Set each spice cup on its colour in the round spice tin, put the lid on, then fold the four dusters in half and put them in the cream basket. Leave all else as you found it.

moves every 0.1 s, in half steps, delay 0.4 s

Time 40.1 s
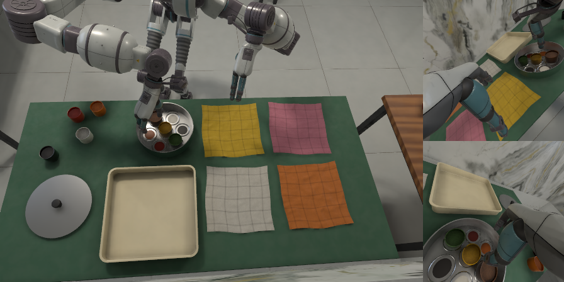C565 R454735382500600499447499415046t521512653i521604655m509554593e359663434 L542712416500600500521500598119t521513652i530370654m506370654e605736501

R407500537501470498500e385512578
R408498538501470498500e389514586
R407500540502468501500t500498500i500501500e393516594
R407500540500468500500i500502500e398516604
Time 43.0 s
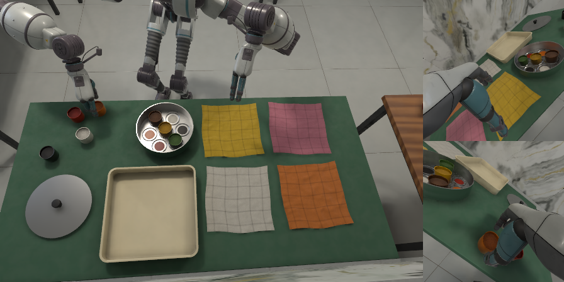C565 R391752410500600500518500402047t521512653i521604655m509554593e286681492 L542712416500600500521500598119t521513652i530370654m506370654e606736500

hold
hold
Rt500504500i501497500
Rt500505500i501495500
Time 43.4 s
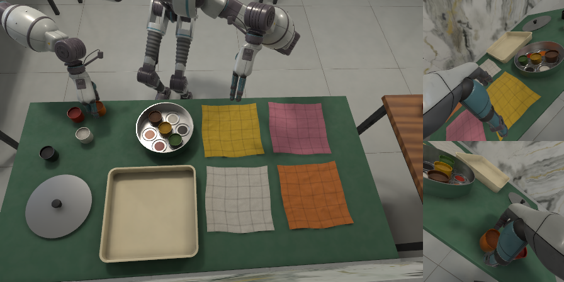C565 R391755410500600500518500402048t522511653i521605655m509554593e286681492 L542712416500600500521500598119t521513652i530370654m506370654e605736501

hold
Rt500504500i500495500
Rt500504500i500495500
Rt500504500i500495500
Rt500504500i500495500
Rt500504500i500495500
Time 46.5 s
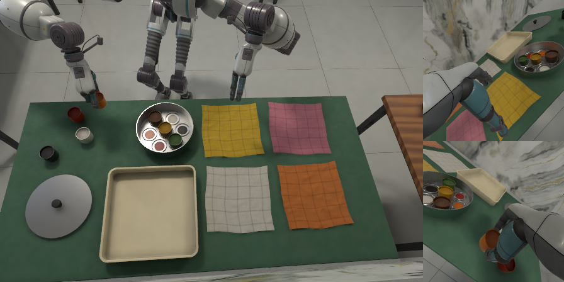C565 R401733405500600500520500402032t522522653i522592654m509555579e291670486 L542712416500600500521500598119t521513652i530370654m506370654e606736501

R589500459e572496429
R589498459498496499500e572496435
R587500461498496499500e574498439
R585502461498496499500e572500445
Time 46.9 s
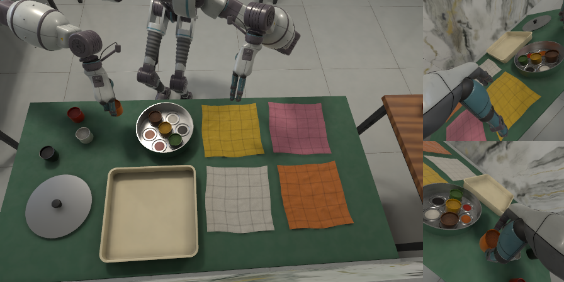C565 R420733396500600501524501403032t522522653i522592654m509555579e305667468 L542712416501600500521500598119t521513652i530370654m506370654e606735501

R573506467498496499500e561502456
R555514474498496499500e548508466
R535522481
R517530491
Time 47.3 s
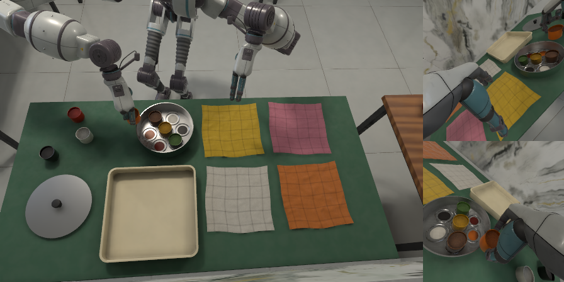C565 R439733387500600501526501404032t522522653i522592654m509555579e321665453 L542712416501600500521500598119t521513652i530370654m506370654e606735501

R507538498
R501536498
R500536500
R500532500e500514497
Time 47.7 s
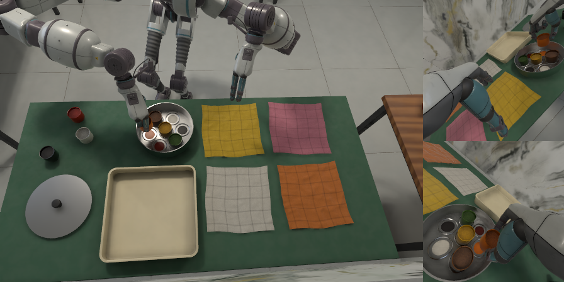C565 R450737382500600501529501404032t522522653i522592654m509555579e333667445 L542712416500600500521500598119t521513652i530370654m506370654e606735501

R500524500e502510497
R500516500e501504498
R500506500e500500500
R500502500
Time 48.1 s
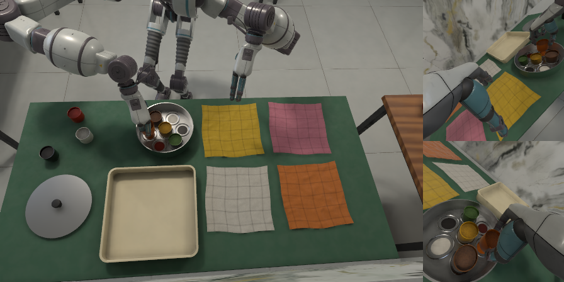C565 R450745381500600500529500404032t522522653i522592654m509555579e333672444 L542712416500600500521500598119t521513652i530370654m506370654e605736501

hold
hold
hold
R500502500
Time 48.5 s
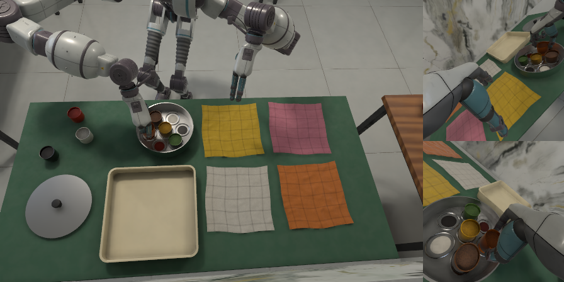C565 R450748381500600500529500404032t522522653i522592654m509555579e334673443 L542712416500600500521500598119t521513652i530370654m506370654e606736501

R500506500
R500510500
R498514499
R498516499
R498516499
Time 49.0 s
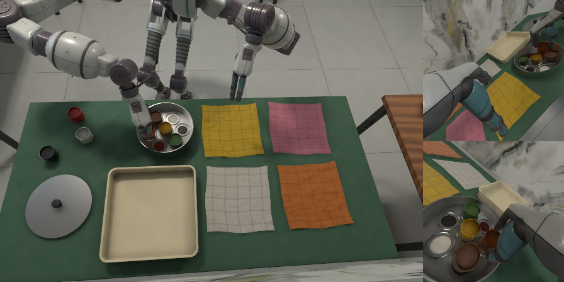C565 R450749381500600500529500404032t522522653i522592654m509555579e334674443 L542712416500600500521500598119t521513652i530370654m506370654e606736501

R500514500
R500512500
R500510500
R500508500
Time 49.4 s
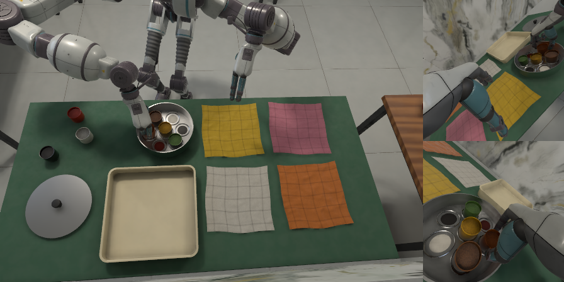C565 R450752381500600500529500404032t522522653i522592654m509555579e334676443 L542712416500600500521500598119t521513652i530370654m506370654e606736501

hold
Rt500509499i501491499m500501500
Rt500503500i500497500
Rt500499500i500501500m500499500
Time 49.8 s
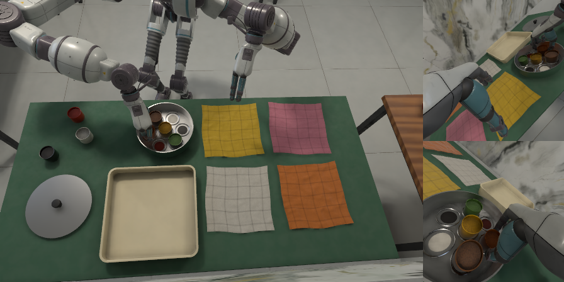C565 R450754381500600500529500404032t522522653i522592654m509555579e334678443 L542712416500600500521500598119t521513652i530370654m506370654e606736501

Rm500499500
Rt500499500i500501500
Rt500499500
Rt500497500i500503500
Rt500494500i500506500m500500504
Rt500496500i500506500m500500507
Rt500498500m500500507
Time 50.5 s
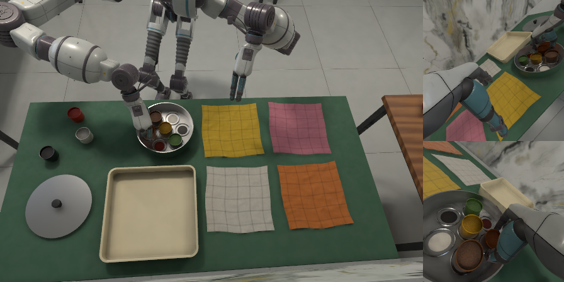C565 R450754381500600500529500404034t521520653i522594654m509555579e334678443 L542712416500600500521500598119t521513652i530370654m506370654e606736501

Rm500500508
Rm500500507
hold
Rm500500503
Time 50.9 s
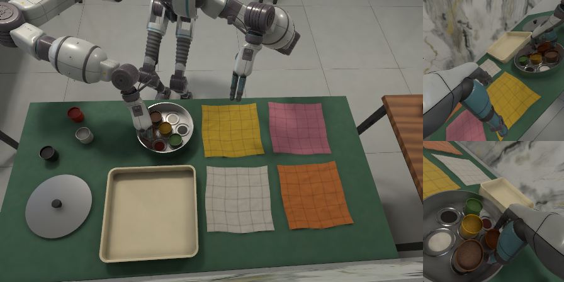C565 R450755381500600500529500404042t521515653i521600654m509554584e334678443 L542712416500600500521500598119t521513652i530370654m506370654e606736501

hold
hold
R500494500
R500486500
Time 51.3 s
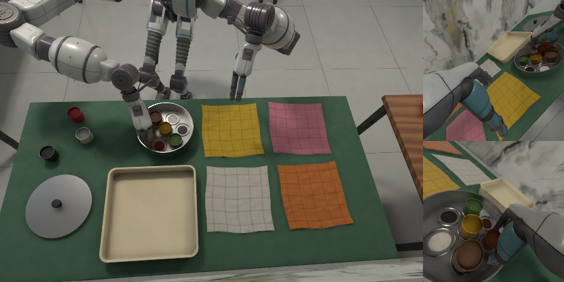C565 R450755381500600500529500404042t521515653i521600654m509554592e334678443 L542712416500600500521500598119t521513652i530370654m506370654e606736501

R500472500e500480503
R502462501e499472504
R502450501e498468506
R497444500e497470508
R488444496e489470512
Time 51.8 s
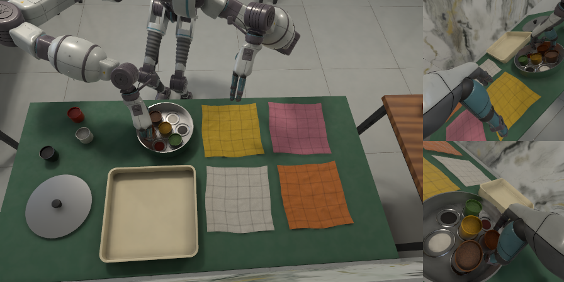C565 R450753381500600500529500404042t521515653i521600654m509554593e334677443 L542712416500600500521500598119t521513652i530370654m506370654e606736501

R475452493t500499500i500501500e482474517
R456468489e467488523
R439476481i500502500e457490530
R421490478t500499500i500501500e448502536
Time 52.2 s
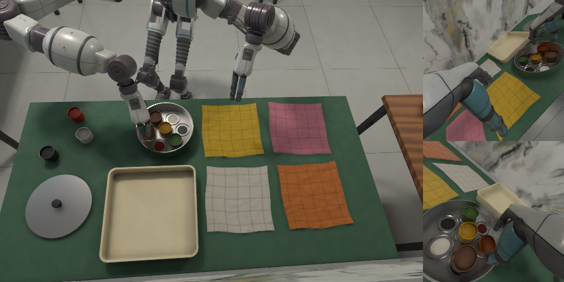C565 R450741381500600500529500404042t521515653i521600654m509554593e333671444 L542712416500600500521500598119t521513652i530370654m506370654e606736501

R411496475t500499500i500501500e441508541
R407502474t500498500i500501500e443510542
R406498471e444512543
R406500471t500498500i500502500e446512544
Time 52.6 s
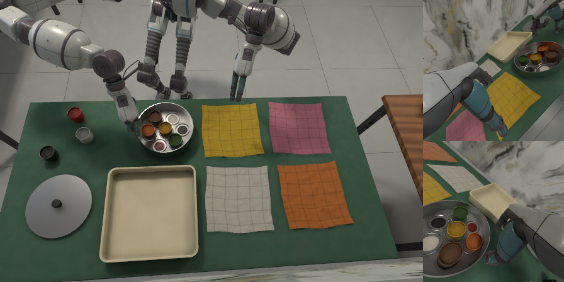C565 R439735378500600500529500404043t521514653i521602654m509554593e327667449 L542712416500600500521500598119t521513652i530370654m506370654e606736501

R407502474500500500500e452508544
R407500474t500498500i500502500e456510542
R407500474t500499500e458512541
R406498471t500498500i500502500e462510537
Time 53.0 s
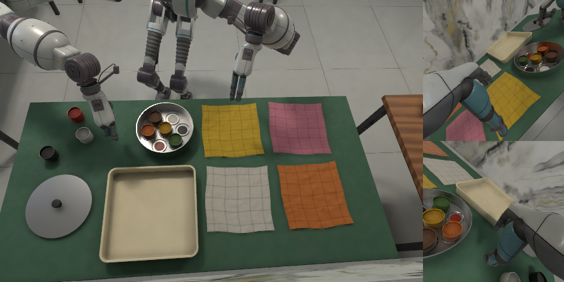C565 R419735372500600500529500404045t521513653i521603654m509554593e315669458 L542712416500600500521500598119t521513652i530370654m506370654e605736501

R406500471i500501500e465508536
R407500474t500498500i500502500e469508534
R407500474i500501500e472510534
R408498473497500500500t500498500i500502500e474514531
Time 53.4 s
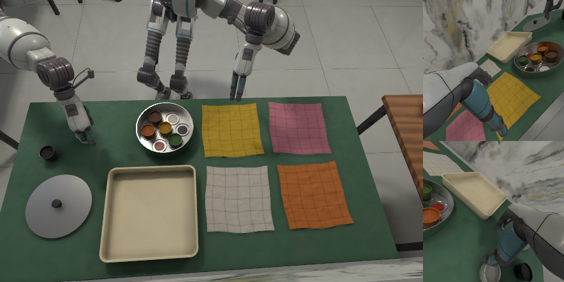C565 R398735367500600500529500404048t521511653i521605654m509554593e305672467 L542712416500600500521500598119t521513652i530370654m506370654e606736501

R408500473i500501500e479514524
R409504474t500498500i500502500e481510525
R414504475i500501500
R430508479t500498500i500502500
